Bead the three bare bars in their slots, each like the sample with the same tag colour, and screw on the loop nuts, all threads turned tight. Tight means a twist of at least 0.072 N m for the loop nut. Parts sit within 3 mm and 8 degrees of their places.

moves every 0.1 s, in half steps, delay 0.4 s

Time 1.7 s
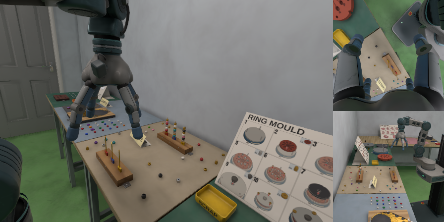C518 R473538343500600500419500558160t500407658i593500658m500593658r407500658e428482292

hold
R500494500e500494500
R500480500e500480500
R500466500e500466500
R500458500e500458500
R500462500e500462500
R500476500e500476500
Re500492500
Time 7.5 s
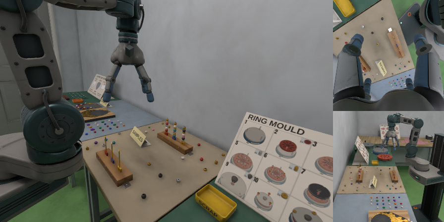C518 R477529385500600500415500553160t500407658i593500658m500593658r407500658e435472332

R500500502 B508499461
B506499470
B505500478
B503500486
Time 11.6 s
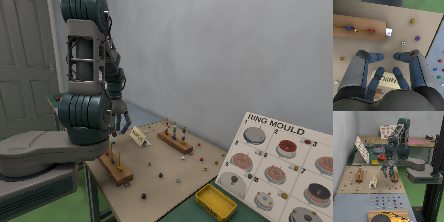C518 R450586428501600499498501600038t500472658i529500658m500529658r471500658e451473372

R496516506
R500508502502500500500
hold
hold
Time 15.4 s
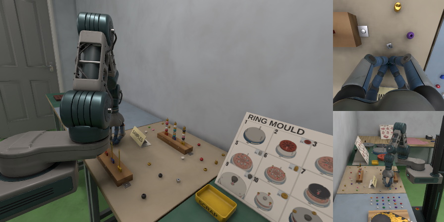C518 R444604436500600500508500600012t500485658i516500658m500517659r484500658e448480394

hold
R500480500
R502462498
R507454486
R511454469
R519450447
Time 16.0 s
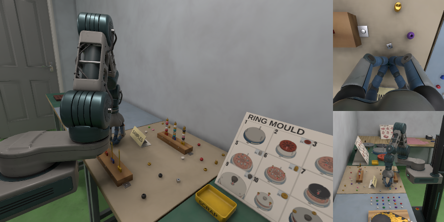C518 R444604436500600500508500600011t500486657i515500657m500516657r485500657e448480393

R527446429
R532444419
R532446417
R532448415
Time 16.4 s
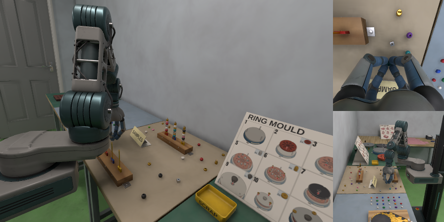C518 R445595433500600500507500600011t500486657i515500657m500516657r485500657e449476385

R532450413
R532454415
R530460421
R523470435
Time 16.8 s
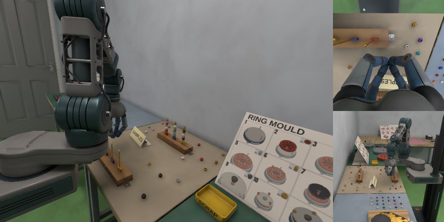C518 R452582415500600501508499600011t500486657i515500657m500516657r485500657e452472354

R518482453
R511494473
R507500486
R502502496e490482510
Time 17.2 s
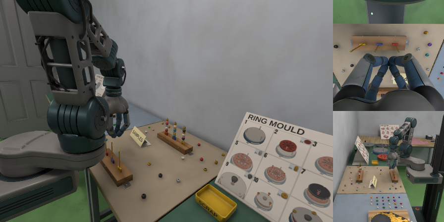C518 R458574399500600501507499600011t500486657i515500657m500516657r485500657e450473336

hold
hold
hold
R502500502
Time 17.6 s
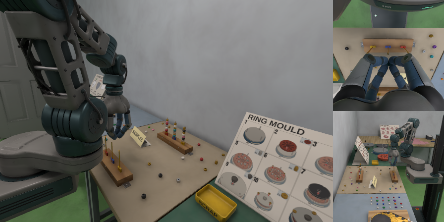C518 R461571392500600500507500600011t500486657i515500657m500516657r485500657e448474328

hold
hold
hold
R492502494
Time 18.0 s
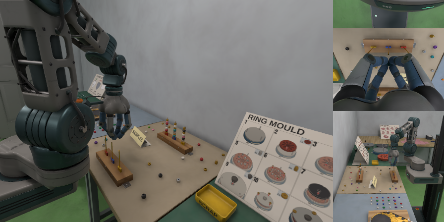C518 R461572392500600500507500600011t500486657i515500657m500516657r485500657e447472330

R485506485
R483510485
R487512487
R492512494
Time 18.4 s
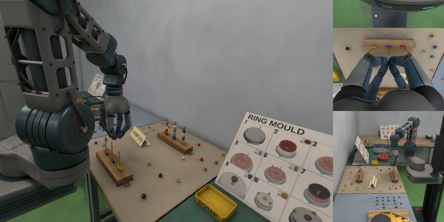C518 R461572392500600500508500600011t500486657i515500657m500516657r485500657e447472330

R498510498
R500512500e492498510
R500516500
R498528500
